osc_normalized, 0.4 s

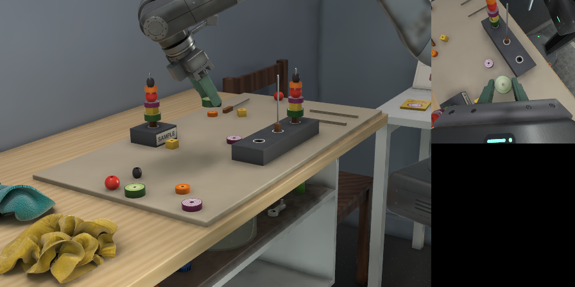R 509 298 145, -9 -49 -87, -98 18 0, 38. Base. Camera -524 1080 461, 75 -58 -31, -62 -79 -3

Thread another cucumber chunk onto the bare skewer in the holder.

[-0.164, -0.490, 0.316, 0.000, 0.000, 0.000, 0.33, 0.000, 0.000, 0.000]
